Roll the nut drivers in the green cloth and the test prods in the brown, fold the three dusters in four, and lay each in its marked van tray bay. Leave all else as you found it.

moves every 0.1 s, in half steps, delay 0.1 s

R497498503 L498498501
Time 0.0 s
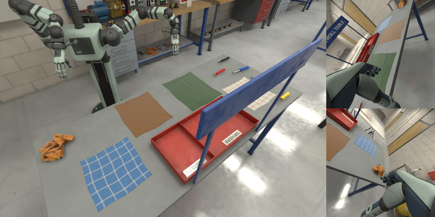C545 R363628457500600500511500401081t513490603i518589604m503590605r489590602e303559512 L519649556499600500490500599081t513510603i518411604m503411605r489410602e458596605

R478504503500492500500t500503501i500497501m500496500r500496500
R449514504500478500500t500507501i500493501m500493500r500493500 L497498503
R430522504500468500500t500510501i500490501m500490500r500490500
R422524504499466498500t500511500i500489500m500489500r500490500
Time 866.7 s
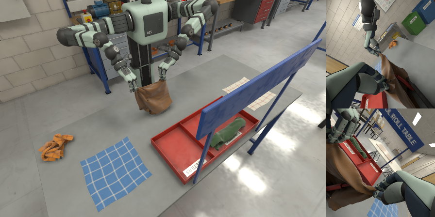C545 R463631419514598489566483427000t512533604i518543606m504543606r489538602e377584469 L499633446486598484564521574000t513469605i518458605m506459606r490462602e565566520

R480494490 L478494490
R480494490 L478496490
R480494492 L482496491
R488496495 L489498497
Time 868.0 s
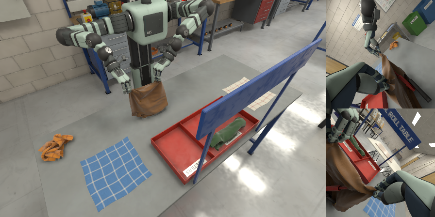C545 R457630415514598489566483427000t512533604i518543606m504543606r489538602e374585471 L493632442486598484564521574000t513469605i518458605m506459606r490462602e560566517

hold
hold
hold
hold
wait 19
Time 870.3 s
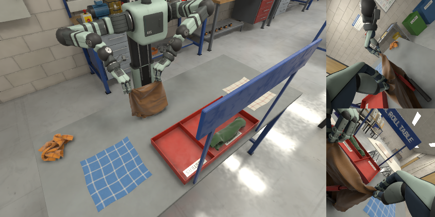C545 R457630415514598489566483427000t512533604i518543606m504543606r489538602e374585471 L493632442486598484564521574000t513469605i518458605m506459606r490462602e560566517

hold
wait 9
R507492508499500498500 L507492508
R514484512 L513486515498500501500e516500512
R518482515497500497500 L518484515496500501500
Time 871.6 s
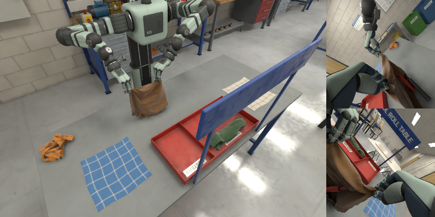C545 R458629416515598489566482427000t512533604i518543606m504543606r489538602e374585471 L494631443486598484564521574000t513469605i518458605m506459606r490462602e561566518

R518484515 L518486515497500503500
R517484513497500497500 L518484515
R517484513 L515484514499500503500
R515482514497500497500 L515484514496500501500
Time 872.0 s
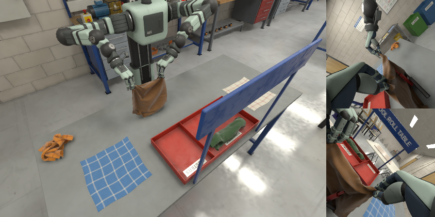C545 R462626419517598487565479427000t512533604i518543606m504543606r489538602e375584470 L498628446484597482563524574000t513469605i518458605m506459606r490462602e565565521

R515482514497500497500 L515484514496500501500
R512484511497500497500 L512484511
R507484508 L509484508497500503500
R504484505497500499500 L504486507497500503500
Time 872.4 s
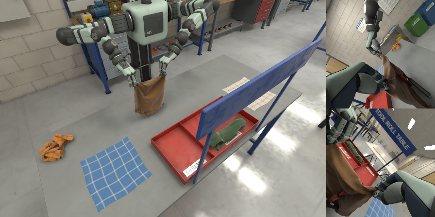C545 R465622421519597485565477428000t512533604i518543606m504543606r489538602e376583469 L500625447483596479563527573000t513469605i518458605m506459606r490462602e569563525

R504486505497500497500 L502486506497500503500
R502486506497500497500 L504484505
R502484506497500497500 L504486505497500503500
R504484507497500497500 L504486505
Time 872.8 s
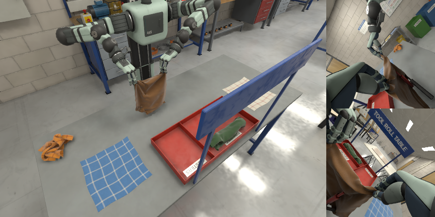C545 R465619421521596483564474428000t512533604i518543606m504543606r489538602e376583470 L501622448481596477562530572000t513469605i518458605m506459606r490462602e571563527

R504484507 L506486506497500503500
R504484505497500499500 L506484506
R504484505495500497500 L504486507497500503500
R502486506 L502486506
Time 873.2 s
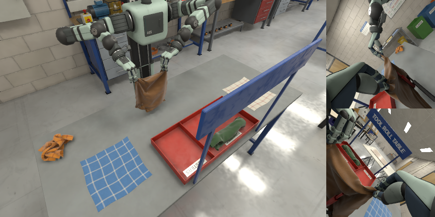C545 R466616421522596481564471429000t512533604i518543606m504543606r489538602e376583470 L502619448479595476562532572000t513469605i518458605m506459606r490462602e572562529

R502486506497500497500 L502486506496500501500
hold
R501496504 L501496504
hold
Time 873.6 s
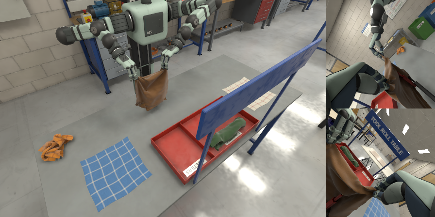C545 R466615422524595480564469429000t512533604i518543606m504543606r489538602e375583470 L502617449479594474562534571000t513469605i518458605m506459606r490462602e573562530

hold
hold
L501498504
hold
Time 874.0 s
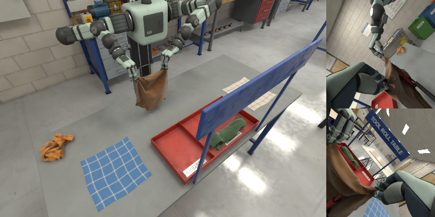C545 R467615422524595480564469429000t512533604i518543606m504543606r489538602e375583470 L502617449479594474562534571000t513469605i518458605m506459606r490462602e573562530

hold
hold
hold
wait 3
R503486510497492499500 L503488510499500503500
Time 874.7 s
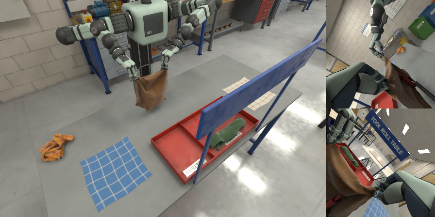C545 R467615422524595480564469429000t512533604i518543606m504543606r489538602e375583470 L502617449479594474562534571000t513469605i518458605m506459606r490462602e573562530

R505476515497486497500 L507478515497500503500
R506472519496484495500 L508472518495500504500
R506474519496484495500 L510472518495500504500
R506476517496482495500 L507474517497500503500e514502517
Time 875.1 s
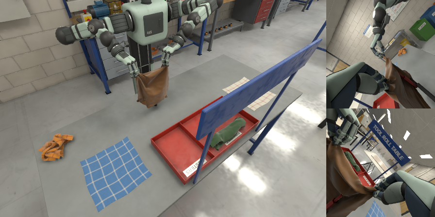C545 R468610425529594480570465438000t512533604i518543606m504543606r489538602e374584472 L503612451476593471561537570000t513469605i518458605m506459606r490462602e576560534

R505474515496482495500 L509474516497500503500
R503474516496484495500 L507474517497500503500
R506474517496484495500 L509472516497500503500
R506474519496482495500 L507474517497502503500
